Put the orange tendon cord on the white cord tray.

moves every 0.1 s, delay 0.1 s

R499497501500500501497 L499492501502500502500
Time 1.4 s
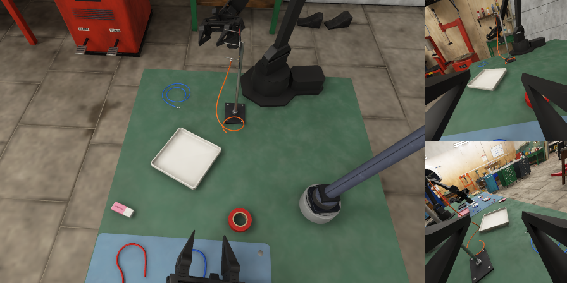C557 R494643437448507415419526552066 L502653291511508599592536487066

R499497499501499502500
R500497497501497502491
R500497492502492504500
R501496487503487506490
R501495482504482508500
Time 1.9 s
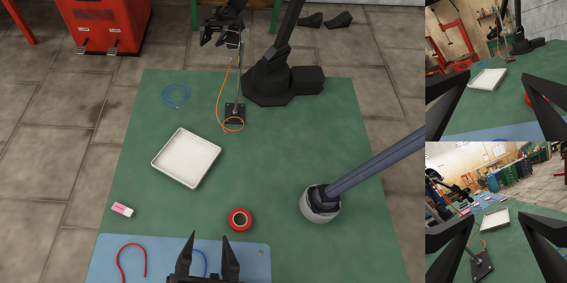C557 R495643435452507412416524548047 L502653291511508599592536487066

R501493480504478509490
R501493478504476509500
R502493478504476510493
R502494478504476510500
R503494478504476510497
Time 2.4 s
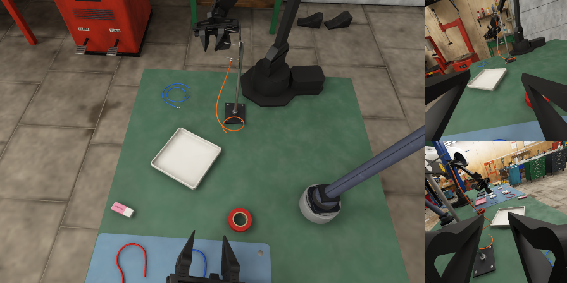C557 R496641426480508402403512521031 L502653291511508599592536487066

R503494478504476510500
R503493477505475510500
R503493477504475510500
R503494477504475511500
R503494478504476511500
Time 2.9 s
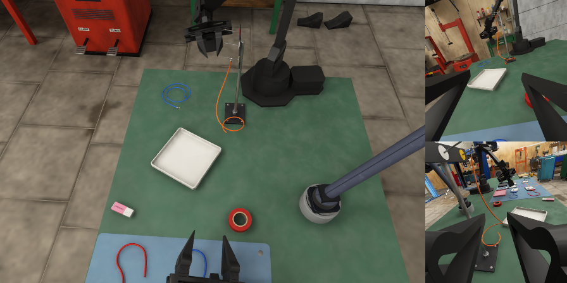C557 R498640418508512401400502492028 L502653291511508599592536487066

R503494478504476511500
R503494478503476510500
R503495478503475510500
R503496478503476510500
R503496480503477510500
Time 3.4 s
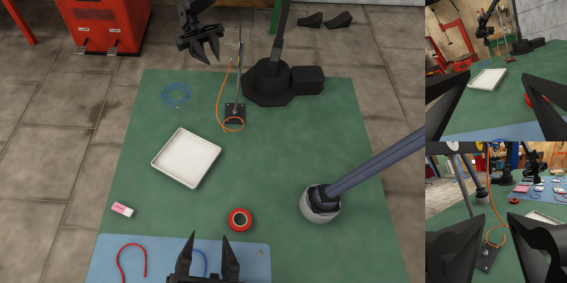C557 R500639408540520410410491458028 L502653291511508599592536487066

R503496484502481509500
R502496488501485507500
R501496493501491505500
hold
hold
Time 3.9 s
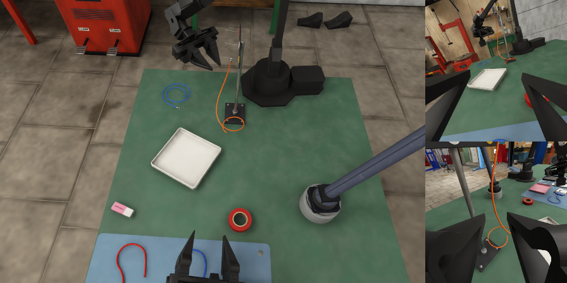C557 R501639404554525419420487442028 L502653291511508599592536487066

R498496499
hold
R501497497
R505498494
R512499488
R519500482
R523501477
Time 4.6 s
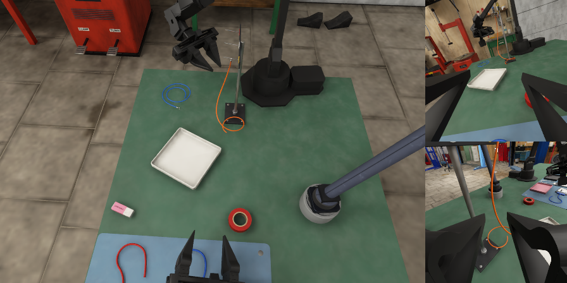C557 R502640402554525420420487442028 L502653291511508599592536487066

R523502475499499502500
R519502477
R515501481
R510499487
hold
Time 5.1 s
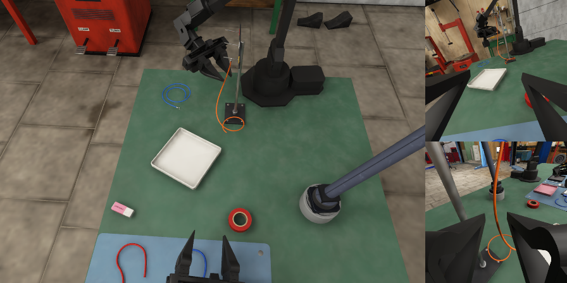C557 R510642394555525420421487441028 L502653291511508599592536487066

R503497496500500501500
R502497498500500501472
hold
hold
hold
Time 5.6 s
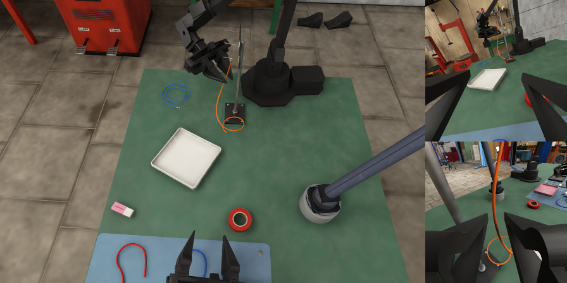C557 R510642393555525420420487441016 L502653291511508599592536487066

hold
hold
hold
hold
hold
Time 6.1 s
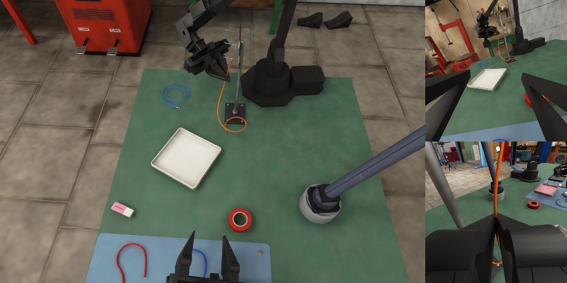C557 R510642393555525420420487441000 L502653291511508599592536487066

hold
hold
hold
hold
hold
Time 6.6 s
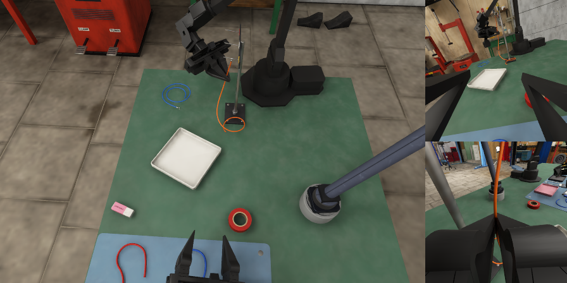C557 R510642393555525420420487441000 L502653291511508599592536487066

hold
hold
hold
hold
R499496498499501500500
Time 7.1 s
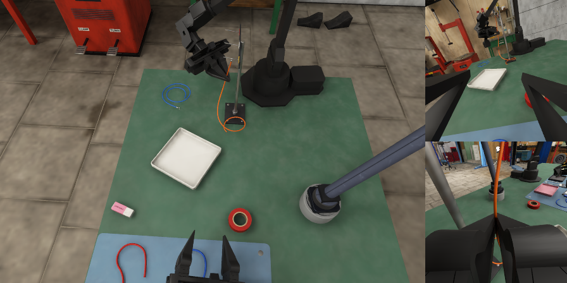C557 R510642393555525420420487441000 L502653291511508599592536487066

R495495499499502499500
R487493499499504497500
R478491501500506495500
R468489502499509494500
R462488504499511493500
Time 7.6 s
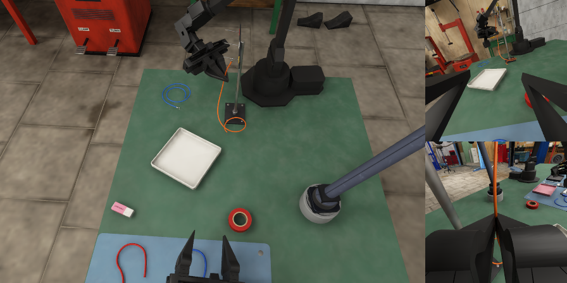C557 R508642393554523419418490443000 L502653291511508599592536487066

R460488505499511492500
R460488505499511493500
R463486503499509495500
R467484499500506499500
R473482494501501505500
